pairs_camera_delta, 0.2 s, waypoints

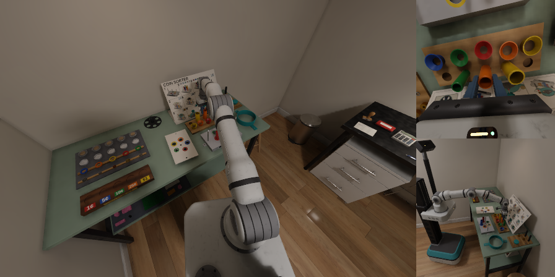R -25 -204 1034, 0 64 77, -90 34 -28, 30. Base. Camera 748, 0 -64 -77

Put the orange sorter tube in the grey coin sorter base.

position x=+0 y=-8 z=-13 rotation rx=+0.0 ry=-0.1 rz=+0.2 grip=-3
